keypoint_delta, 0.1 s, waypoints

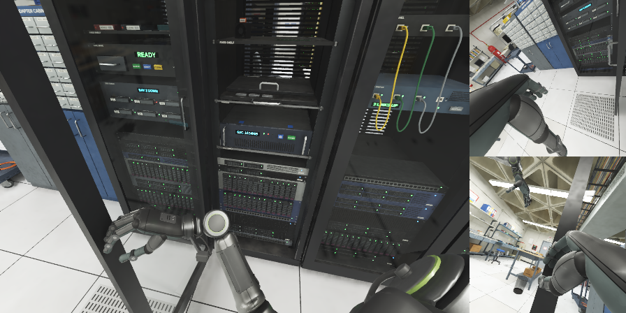R -286 473 317, -80 51 -30, -56 -83 7, 28, tips 18 33 148, 25 78 149, 5 79 149, -15 78 144, -33 82 130. L -551 149 25, 0 100 0, 53 0 -85, 114, tips 18 13 147, 25 -124 148, 5 -124 149, -15 -125 145, -33 -123 122. Camera 1331, 0 53 85, 100 0 0

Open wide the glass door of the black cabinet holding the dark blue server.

R412475530500510531503502496t500499500i500501500m500499499r500501500l500500500 L500500500
